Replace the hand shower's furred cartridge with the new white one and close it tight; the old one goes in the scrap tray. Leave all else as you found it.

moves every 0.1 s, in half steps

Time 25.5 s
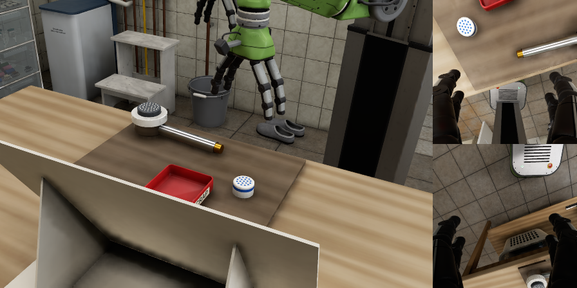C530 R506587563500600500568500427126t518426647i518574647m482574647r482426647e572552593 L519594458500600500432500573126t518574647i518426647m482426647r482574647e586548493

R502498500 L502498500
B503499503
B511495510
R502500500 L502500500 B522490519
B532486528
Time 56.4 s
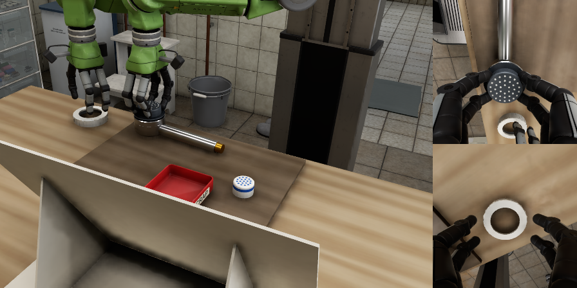C530 R428616498500600499442500582082t519452646i518549646m482549646r482451646e495555539 L466612483500600500450500414036t519526646i518474646m482474646r482526646e543545495

R541426484i500499500 L527454487t500492498i500512497m500512497r500489497
R575448473 L553456472t500492498i500513497m500512497r500488497
R598472464 L578472456t500490497i500515496m500515496r500486496
R610490457 L594488446t500488497i500517495m500517495r500484495
R614500455 L603500439r500483495
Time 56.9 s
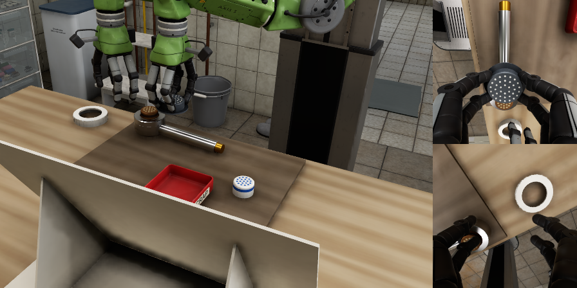C530 R449607490499600500442500582081t519451646i518549646m482549646r482451646e505554541 L483605473499600500450499414035t519526646i518474646m482475646r482526646e555556493

R608502457 L601500439i500517495
R589502466 L599500442
R567500475 L599500442
R537500486 L601502439
R516500495 L601502439
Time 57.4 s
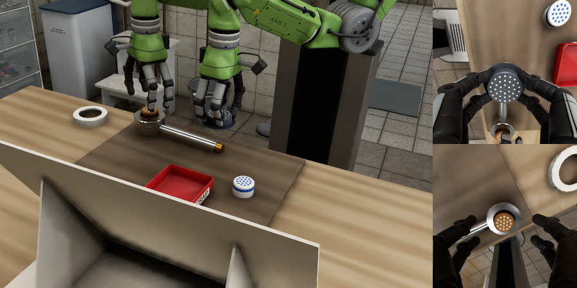C530 R466607483500600500442500582081t519451646i518549646m482549646r482451646e513556544 L508605458499600500450499414035t519525646i518474646m482475646r482526646e574565490

L603500439
R502498502500500500500 L601500441
R502498502 L601502441
L601502441
L601500439
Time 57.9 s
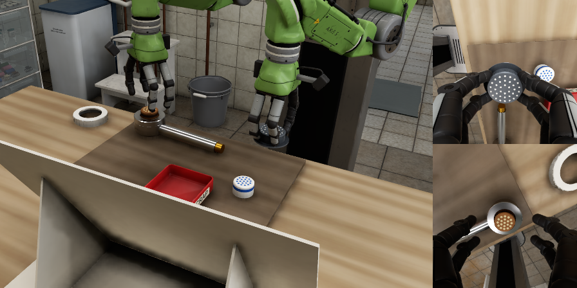C530 R466607483500600500442500582081t519451646i518549646m482549646r482451646e513556544 L534605443499600500450500414035t519525646i518474646m482475646r482526646e589568490

L601500439
L601500439
L598500444
L582500452
L563500465
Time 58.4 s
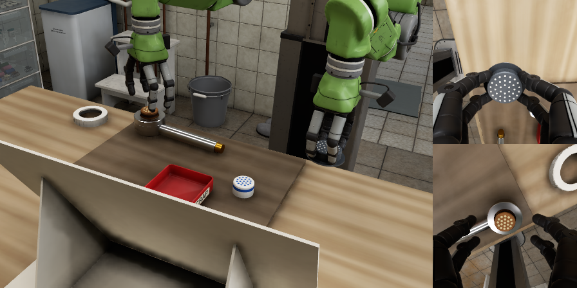C530 R466607483500600500442500582081t519451646i518549646m482549646r482451646e513556544 L557605429499600500450500414035t519525646i518474646m482475646r482526646e597568490

L535500480
Lt499493498i501511497m501511497r501489497
Lm501511497r501489497
Lm501511497r501489497
Lt500492498i501511497m501511497r501489497
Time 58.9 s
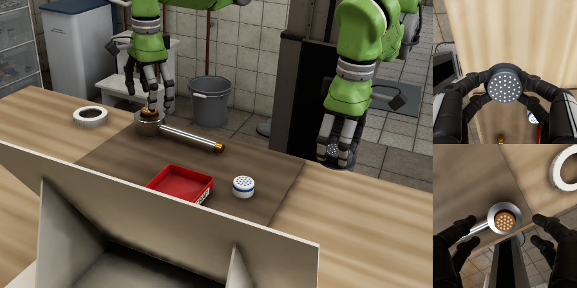C530 R466607483500600500442500582081t519451646i518549646m482549646r482451646e513556544 L560606427500600500450500414036t518526646i518474646m482474646r482526646e597568490

hold
R502506500t500505500i500494500m500494500r500506500
R502518500t500511500i500488500m500488500r500512500
R502526502t500511500i500488500m500488500r500512500
R500530502t500510500i500488500m500488500r500512500
R500526502t500511500i500488500m500488500r500512500
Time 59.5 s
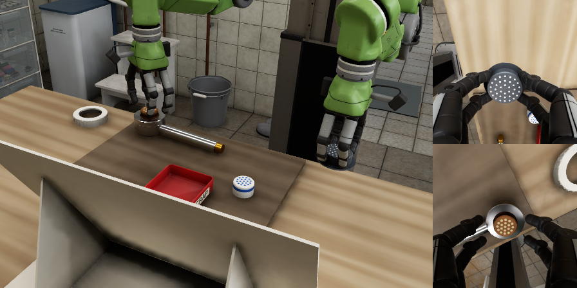C530 R466612483500600500442500582057t519463646i518536646m482537646r482464646e513557544 L560606427500600500450500414036t519526646i518474646m482474646r482526646e597568490

R500518502t500511500i500488500m500488500r500512500
R502510502t500511500i500488500m500488500r500512500
Rt500511500i500488500m500488500r500512500
Rt500511500i500489500m500488500r500512500
Rt500501500i500497499m500497499r500503499
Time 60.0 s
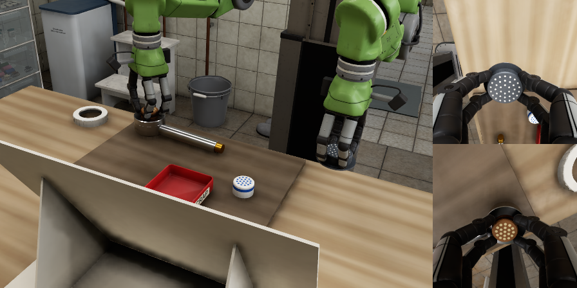C530 R466615483500600500442500582023t519480646i518519647m482519647r482481647e513558544 L560606427500600500450500414036t519526646i518474646m482474646r482526646e597568490

Rt500504498i500491497m500492497r500509497
Rt500509496i500484493m500485493r500515493
R500490502t500513495i500482493m500482493r500519492
R500474502m500484494
R505464488t499510497m500486495
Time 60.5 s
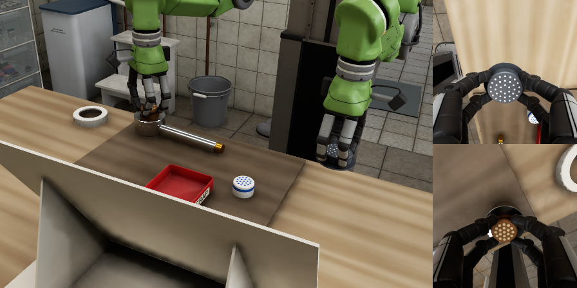C530 R466613483500600500442500582017t519483645i518516645m482515645r482483645e513558544 L560606427500600500450500414036t519526646i518474646m482474646r482526646e597568490

R512460461t499509497
R521468433
R528484413
R532498400
R531500396
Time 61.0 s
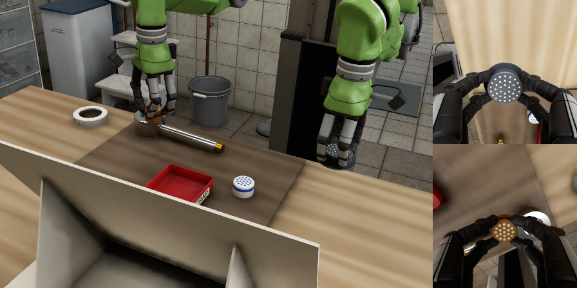C530 R471607468500600500442500582017t519484645i518516645m482515645r482483645e509555532 L560606427500600500450500414036t519526646i518474646m482474646r482526646e597568490

R532500398
R532500400
R532500400
R534498398
R532500398
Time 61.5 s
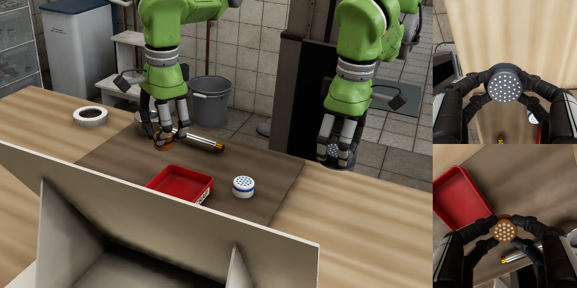C530 R480608438500600501442499582017t519483645i518516645m482515645r482483645e505549511 L560606427500600500450500414036t519526646i518474646m482474646r482526646e597568490

R532500398
R526506415
R519516441
R511518469 Li501512497m501511497r501489498
R504508490 Li501512497m501511497r501489498
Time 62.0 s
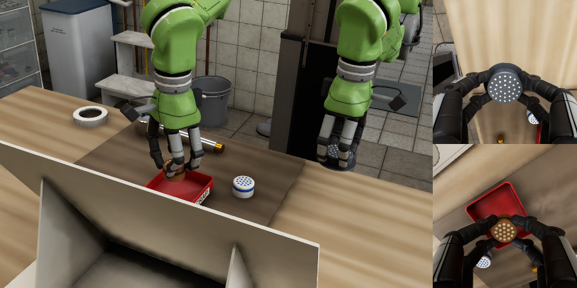C530 R486611419500600501442499582017t519483645i518516645m482515645r482483645e505540494 L560606427500600500450500414036t519526646i518474646m482474646r482526646e597568490

Li501511497m501511497r501489497
Li501511497m501511497r501489497
Li501511497m501511497r501489497
Li501511497m501511497r501489497
Li501511497m501511497r501489497
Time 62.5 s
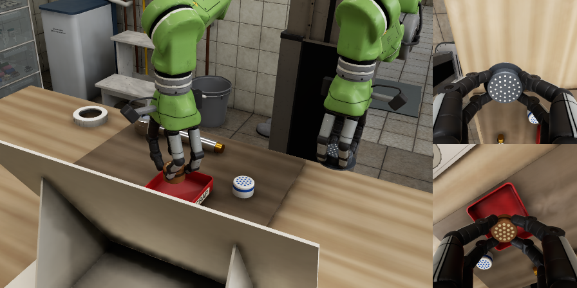C530 R486611419500600500442500582017t519483645i518516645m482515645r482483645e505541494 L560606427500600500450500414036t519526646i518474646m482474646r482526646e597568490

R498500502 Li501511497m501511497r501489497
Li501511497m501511497r501489497
Li501511497m501511497r501489497
Li501511497m501511497r501489497
Li501511497m501511497r501489497
R500500502 Li501511497m501511497r501489497
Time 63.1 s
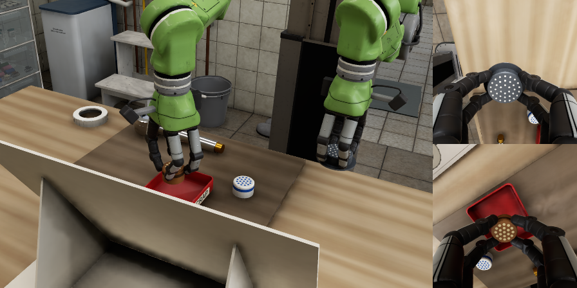C530 R485611419500600500442500582017t519483645i518516645m482515645r482483645e505541494 L560606427500600500450500414036t519526646i518474646m482474646r482526646e597568490

R504512502 Li501511497m501511497r501489497
R506524502 Li501511497m501511497r501489497
R506536502 Li501511497m501511497r501489497
R504538502 Li501511497m501511497r501489497
R502532502 Li501511497m501511497r501489497
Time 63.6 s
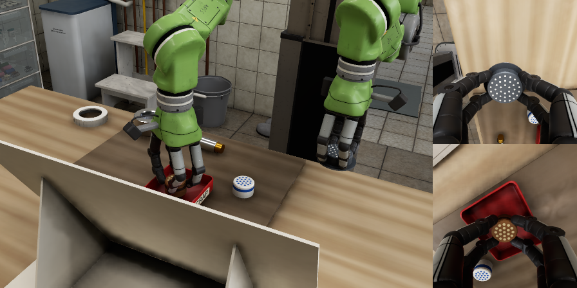C530 R486619419500600500442500582017t519483645i518516645m482515645r482483645e505541493 L560606427500600500450500414036t519526646i518474646m482474646r482526646e597568490

R500522502 Li501511497m501511497r501489497
Li501511497m501511497r502489497
R500502504 Li502511497m502511497r502489497
Li502511497m502511497r502489497
Li502511497m502511497r502489497
Rt499507497i501488495m501490496r501513495 Li502511497m502511497r502489497
Rt500502499i500496499m500496499r500505499 Li502511497m502511497r502489497
Rt500499500i500501500m500501500r500499500 Li502511497m502511497r502489497
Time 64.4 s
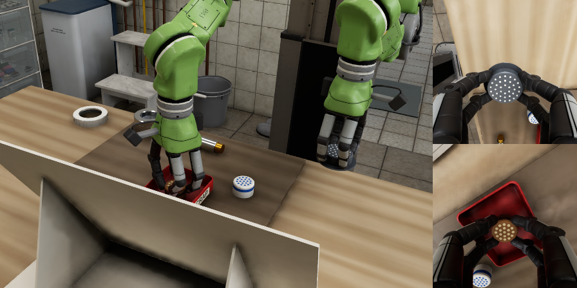C530 R486621418500600500442500582019t519483645i518517646m482516645r482483646e505542492 L560606427500600500450500414036t519526646i518474646m482474646r482526646e597568490

R500500504500498500500t500499500i500501500m500501500 Li502511497m502511497r502489497
Rt500498500i500502500m500502500r500498500 Li502511497m502511497r502489497
Rt500497500i500502500m500502500r500498500 Li502511497m502511497r502489497
R500494504t500494500i500506500m500507500r500494500 Li502511497m502511497r502489497
R500476502t499486501i500514501m500515501r500486501 Li502511497m502511497r502489497
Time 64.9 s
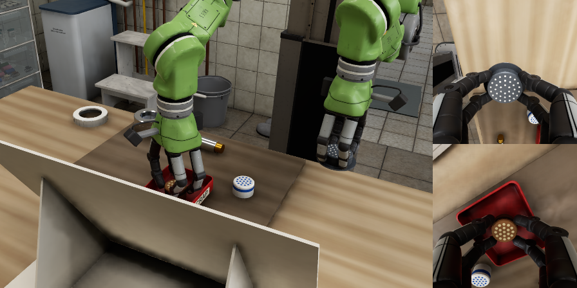C530 R486621419500600500442500581029t520477645i518522646m482521645r482478646e505542492 L560606427500600500450500414036t519526646i518474646m482474646r482526646e597568490

R504456502500502500500t499482501i500518501m500519501r500481501 Li502511497m502511497r502489497
R522442507500504500500t499481501i500519501m500520501r500481501 Li502511497m502511497r502489497
R543442512500508500500t500487500i500515500m500515500r500486500 Li502511497m502511497r502489497
R571462517500512500500m500509500 Li502511497m502511497r502489497
R591488522502514500500t500497500 Li502511497m502511497r502489497
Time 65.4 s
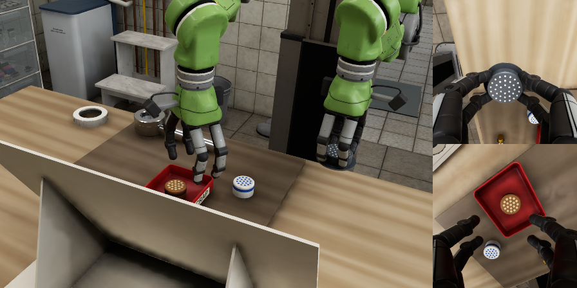C530 R497609421500600499447501585073t519455646i518544647m482544647r482456647e510544497 L560606427500600500450500414036t519526646i518474646m482474646r482526646e597568490

R603502523502514500500r500498500 Li502511497m502511497r502489497
R599506522502514500500 Li502511497m502511497r502489497
R575514517502510500500 Li502511497m502511497r502489497
R547522512500506498500 Li502511497m502511497r502489497
R520516507 Lt499492498i502511497m502511497r502489497
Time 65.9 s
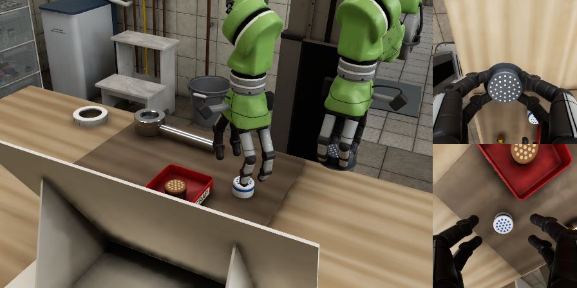C530 R516613425500600500455500589075t519455646i518545647m482545647r482455647e519549502 L560606427500600500450500414036t519526646i518474646m482474646r482526646e597568490

Li502511497m502511497r502489497
R500498502500500500500 Li502511497m502511497r502489497
Li502511497m502511497r502489497
Li502511497m502511497r502489497
Li502511497m502511497r502489497
Li502511497m502511497r502489497
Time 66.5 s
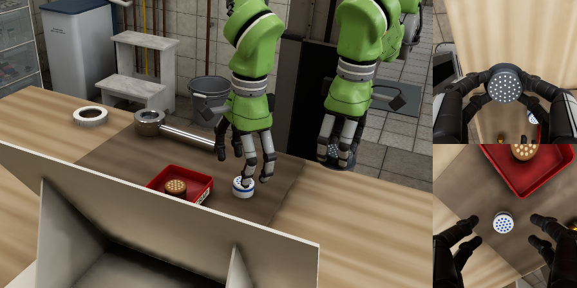C530 R517613425500600500455500590075t519455646i518545647m482545647r482455647e519549502 L560606427500600500450500414036t518526646i518474646m482474646r482526646e597568490

Li502511497m502511497r502489497
Li502511497m502511497r502489497
Li502511497m502511497r502489497
Li502511497m502511497r502489497
Li502511497m502511497r502489497
R500498504 Li502511497m502511497r502489497
R504504504t500506500i500494500m500494500r500505500 Li502511497m502511497r502489497
R508518504t500511500i500489500m500489500r500511500 Li502511497m502511497r502489497
R510530502t500512500i500488500m500488500r500512500 Li502511497m502511497r502489497
R506532502t500512500i500488500m500488500r500512500 Li502511497m502511497r502489497
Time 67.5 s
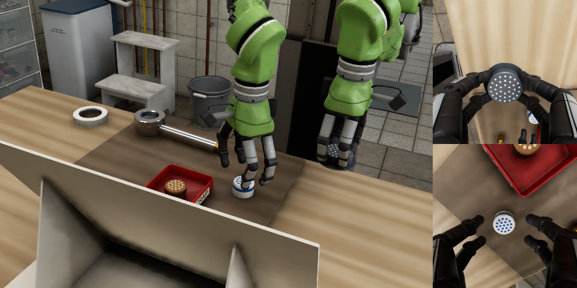C530 R518616425500600500455500589060t519462647i518538647m482538647r482461647e520550502 L560606427500600500450500414036t518526646i518474646m482474646r482526646e597568490

R502528502t500512500i500488500m500488500r500512500 Li502511497m502511497r502489497
R500520504t500512500i500488500m500488500r500512500 Li502511497m502511497r502489497
R500510504t500512500i500488500m500488500r500512500 Li502511497m502511497r502489497
Rt500510500i500488500m500488500r500512500 Li502511497m502511497r502489497
Rt500504499i500494498m500494498r500506498 Li502511497m502511497r502489497
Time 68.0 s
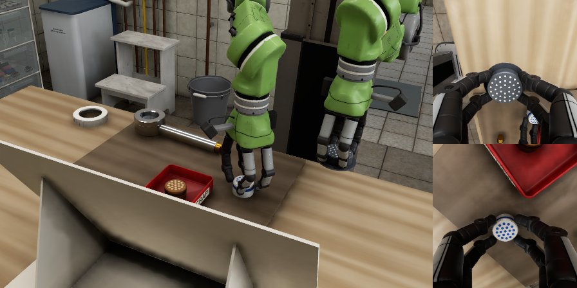C530 R518621425500600500455500589025t519481647i518521647m482521647r482479647e520551502 L560606427500600500450500414036t518526646i518474646m482474646r482526646e597568490

Rt500508497i500489496m500489496r500511496 Li502511497m502511497r502489497
R498486502t500511495i500484493m500484493r500516493 Li502511497m502511497r502489497
R498464502r500515494 Li502511497m502511497r502489497
R494442508r500513495 Li502511497m502511497r502489497
R487428519i500487495m500487495 Li502511497m502511497r502489497
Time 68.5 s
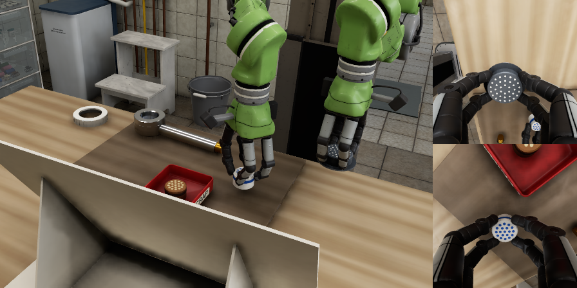C530 R518615425500600500455500590018t520483646i518517645m482517645r482484645e520550503 L560606427500600500450500414036t518526646i518474646m482474646r482526646e597568490

R468436539t499511496i500485495m500485495r500514495 Li502511497m502511497r502489497
R445462565t499512495i500485494m500484494r500515494 Li502511497m502511497r502489497
R430488581 Li502511497m502511497r502489497
R426498585 Li502511497m502511497r502489497
R424502585 Li502511497m502511497r502489497
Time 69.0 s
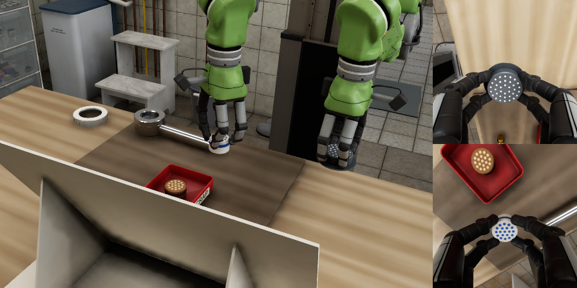C530 R504606441500600499455501589017t520484646i518517645m482517645r482484645e515554517 L560606427500600500450500414036t518526646i518474646m482474646r482526646e597568490

R424502587 Li502511497m502511497r502489497
R426502587 Li502511497m502511497r502489497
R426502587 Li501511497m501511497r502489497
R426502585 Li501511497m501511497r501489497
R426500587 Li501511497m501511497r501489497
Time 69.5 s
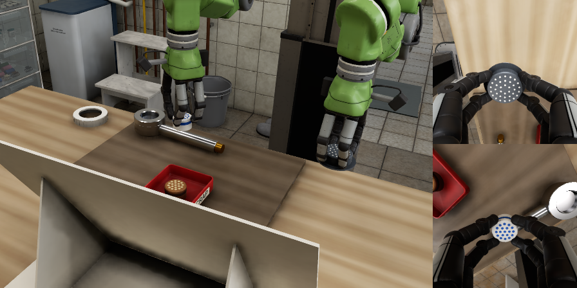C530 R485607462500600499455501590017t519484646i518517645m482517645r482484645e513556534 L560606427500600500450500414036t518526646i518474646m482474646r482526646e597568490

R426500587 Li501511497m501511497r501489497
R426502585 Lt500491497i501511497m501511497r501489497
R435506575 Li501511497m501511497r501489497
R453512558 Li501511497m501511497r501489497
R472514535 Li501511497m501511497r501489497
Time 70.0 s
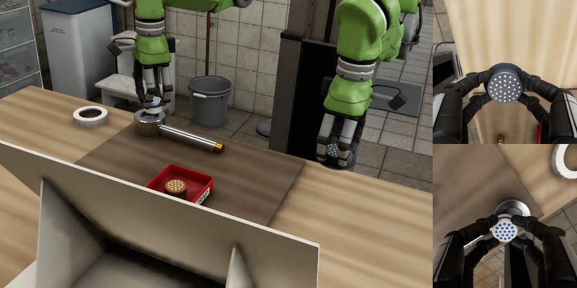C530 R468608481500600499455501590017t519484646i518517645m482517645r482484645e513557544 L560606427500600500450500414036t518526646i518474646m482474646r482526646e597568490

R487508517 Li501511497m501511497r501489497
Li501511497m501511497r501489497
Li501511497m501511497r501489497
Ri501484494m501484493r501514495 Li501511497m501511497r501489497
Li501511497m501511497r501489497
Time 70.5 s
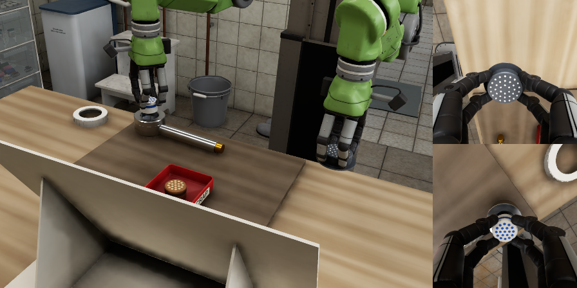C530 R466609483500600500455500589017t520484646i518517645m482517645r482484645e513557544 L560606427500600500450500414036t518526646i518474646m482474646r482526646e597568490

R502500502 Li501511497m501511497r501489497
R502506502 Li501511497m501511497r501489497
R502512500 Li501511497m501511497r501489497
R502514500 Li501511497m501511497r501489497
R502514502i501484494m501484494r501515495 Li501511497m501511497r501489497
